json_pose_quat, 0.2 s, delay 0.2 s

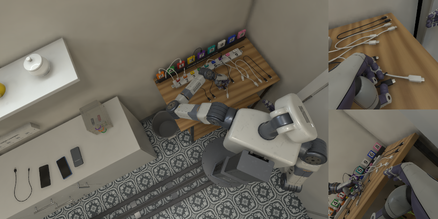R 346 -30 842, -3 100 2, 100 3 1, 96, tips 15 -12 123, 21 106 124, 4 106 125, -13 107 122, -28 104 102. L 406 260 824, -26 -36 -90, -81 58 0, 3, tips 18 -34 105, 19 -60 106, 6 -44 73, -10 -40 64, -22 -39 58. Base. Camera -270 211 2256, 23 25 -94, 42 -90 -13
{"right": {"position": [0.346, -0.030, 0.842], "rotation": [0.510, -0.482, -0.507, -0.500], "gripper": 0.096, "thumb": [0.015, -0.012, 0.123], "index": [0.021, 0.106, 0.124], "middle": [0.004, 0.106, 0.125], "ring": [-0.013, 0.107, 0.122], "little": [-0.028, 0.104, 0.102]}, "left": {"position": [0.406, 0.260, 0.824], "rotation": [0.200, 0.446, -0.866, 0.103], "gripper": 0.003, "thumb": [0.018, -0.034, 0.105], "index": [0.019, -0.060, 0.106], "middle": [0.006, -0.044, 0.073], "ring": [-0.010, -0.040, 0.064], "little": [-0.022, -0.039, 0.058]}, "base": [0.000, 0.000, 0.000]}

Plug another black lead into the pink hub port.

{"right": {"position": [0.346, -0.030, 0.841]}, "left": {"position": [0.403, 0.260, 0.812], "rotation": [0.202, 0.443, -0.867, 0.102], "gripper": 0.009, "thumb": [0.018, -0.029, 0.107], "index": [0.018, -0.064, 0.108], "middle": [0.006, -0.044, 0.075], "ring": [-0.010, -0.040, 0.066], "little": [-0.022, -0.039, 0.059]}}
